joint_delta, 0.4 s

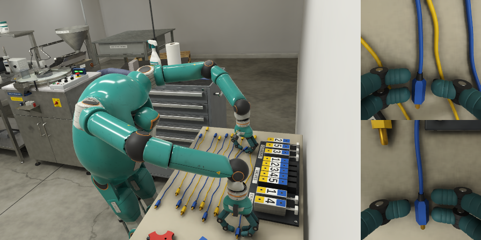R joints 90 48 -91 48 99 -73 15, 623 -328 -1, 2 -8 -100, 100 6 2, 21, tips 0 -19 129, 12 19 129, -12 19 131. L joints 99 46 -99 77 97 -68 30, 554 171 0, 4 6 -100, -93 36 -2, 21, tips 0 19 129, 12 -19 130, -12 -19 130. Torso joints 469. Base. Camera 761 -992 737, -37 82 -43, 92 37 -10

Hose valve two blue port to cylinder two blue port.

R499498498500498502501489t500505501i500494501m500491500 L500500498503494506505494t500501500i500508500m500507501 T499 B500500500
